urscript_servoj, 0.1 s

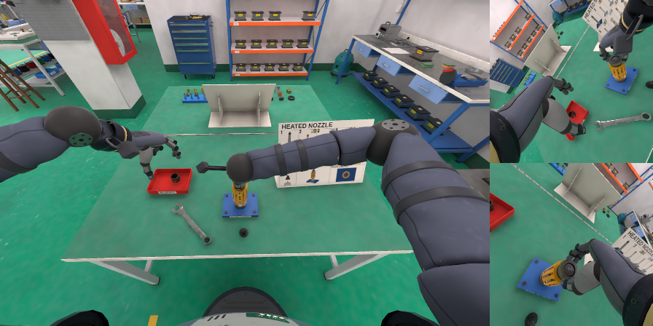R joints 87 15 -105 108 45 -82 104, 497 21 185, 0 1 -100, 100 -5 0, 40, tips 15 19 124, 24 73 125, 6 74 125, -10 43 55, -22 42 51. L joints 87 74 -81 127 77 -61 26, 466 240 310, 0 0 -100, -87 49 0, 80, tips 15 1 125, 24 -94 126, 6 -94 125, -10 -41 67, -21 -39 60. Torso joints 779. Base. Head 0 48. Camera 129 1 689, 67 0 -74, 0 -100 0
servoj([1.5164, 0.2632, -1.8304, 1.8791, 0.7865, -1.4371, 1.8157]) # right
rq_move(150) # right
set_thumb([0.015, 0.019, 0.124]) # right
set_index([0.024, 0.073, 0.125]) # right
set_middle([0.006, 0.074, 0.125]) # right
set_ring([-0.010, 0.043, 0.055]) # right
set_little([-0.022, 0.042, 0.051]) # right
servoj([1.5147, 1.2928, -1.4168, 2.2112, 1.3455, -1.0711, 0.4612]) # left
rq_move(41) # left
set_thumb([0.015, 0.001, 0.125]) # left
set_index([0.024, -0.094, 0.126]) # left
set_middle([0.006, -0.094, 0.125]) # left
set_ring([-0.010, -0.041, 0.067]) # left
set_little([-0.021, -0.039, 0.060]) # left
set_torso([0.779])
set_base([0.000, 0.000, 0.0000])
set_head([0.0008, 0.8368])

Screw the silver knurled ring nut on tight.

servoj([1.4617, 0.1279, -1.7546, 1.7368, 0.8891, -1.7557, 2.1472]) # right
rq_move(190) # right
set_thumb([0.017, 0.043, 0.118]) # right
set_index([0.022, 0.063, 0.123]) # right
set_middle([0.006, 0.063, 0.122]) # right
set_little([-0.021, 0.041, 0.051]) # right
servoj([1.5042, 1.2880, -1.3931, 2.2102, 1.3518, -1.0861, 0.4607]) # left
set_middle([0.006, -0.095, 0.125]) # left
set_little([-0.021, -0.039, 0.059]) # left
set_torso([0.775])
set_base([0.000, 0.000, -0.0001])
